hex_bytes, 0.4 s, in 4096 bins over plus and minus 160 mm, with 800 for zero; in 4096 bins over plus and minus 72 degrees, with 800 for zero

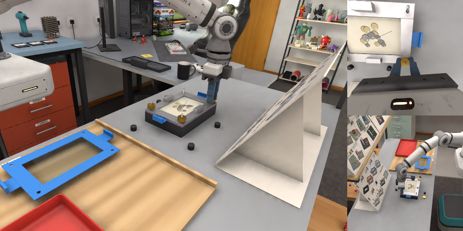R 145 308 710, 0 100 0, 49 0 87, 22. Base. Camera 369, 3 47 88, 100 -6 0

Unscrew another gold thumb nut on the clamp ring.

8027FC7FF8007FF5DCE17800800800
